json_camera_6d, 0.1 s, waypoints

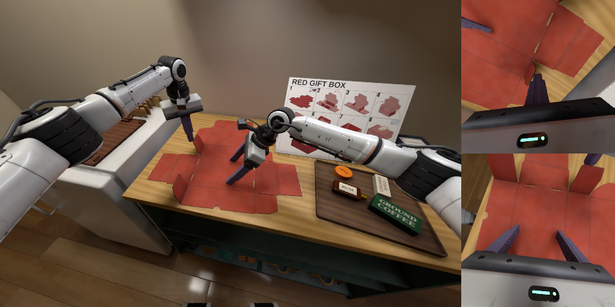R 5 61 576, -50 58 64, 13 -68 72, 100. L -163 -64 625, 1 68 74, -89 35 -31, 0. Base. Head 0 43. Camera 458, 0 -73 -69
{"right": {"position": [0.005, 0.061, 0.576], "rotation": [-0.856, -0.443, -0.268, 0.127, -0.681, 0.721], "gripper": 0.100}, "left": {"position": [-0.163, -0.064, 0.625], "rotation": [0.465, 0.650, -0.602, -0.885, 0.347, -0.310], "gripper": 0.000}, "base": [0.000, 0.000, 0.000], "head": [-0.001, 0.759]}

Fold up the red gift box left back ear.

{"right": {"position": [0.005, 0.071, 0.585], "rotation": [-0.862, -0.431, -0.266, 0.118, -0.682, 0.721], "gripper": 0.100}, "left": {"position": [-0.114, -0.051, 0.631], "rotation": [0.456, 0.582, -0.674, -0.872, 0.442, -0.209], "gripper": 0.000}, "base": [0.000, 0.000, 0.001], "head": [0.003, 0.759]}
